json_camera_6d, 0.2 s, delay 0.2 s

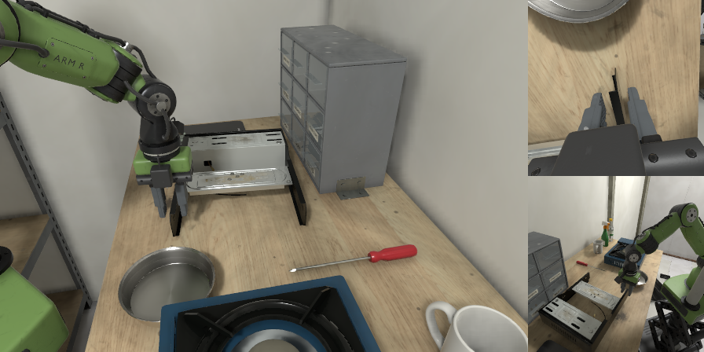R -177 63 682, 2 84 54, -100 7 -7, 30. Camera 1335, -2 -84 -54
{"arm": {"position": [-0.177, 0.063, 0.682], "rotation": [0.096, 0.533, -0.841, -0.995, 0.070, -0.070], "gripper": 0.030}}

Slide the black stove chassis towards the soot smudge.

{"arm": {"position": [-0.177, 0.064, 0.681], "rotation": [0.096, 0.533, -0.840, -0.995, 0.071, -0.069], "gripper": 0.000}}
